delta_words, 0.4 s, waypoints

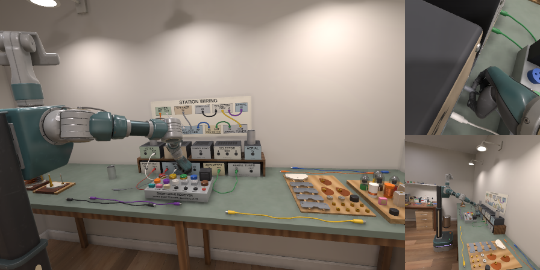R -156 501 1188, -30 86 40, 91 39 -15, 0, tips 17 37 106, 18 56 109, 6 45 62, -10 43 56, -22 41 51. Base. Camera 529, -1 21 98, 100 6 0

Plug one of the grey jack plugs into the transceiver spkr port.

R up 1 away 2 tipaway 1t501507496i501492495m500500500r500500500l500500500 B500500501
